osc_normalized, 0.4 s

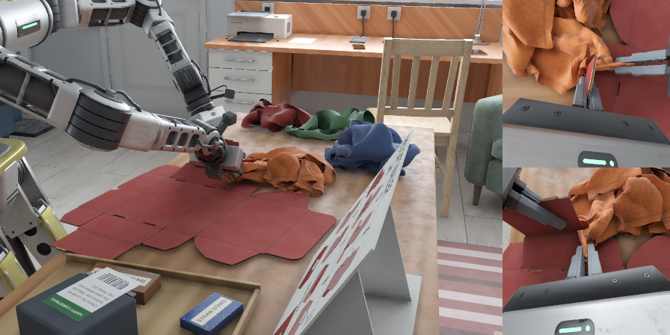R 505 98 41, 25 73 -64, 95 -32 0, 8. L 489 179 51, 45 -29 -84, -45 -89 6, 2. Base. Camera 579 -1168 534, -2 93 -35, 100 2 1

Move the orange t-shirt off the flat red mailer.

[-0.002, -0.045, 0.016, 0.000, 0.000, 0.000, 0.86, 0.000, 0.000, 0.000, 0.000, 0.000, 0.000, 0.98, 0.000, 0.000, 0.000]
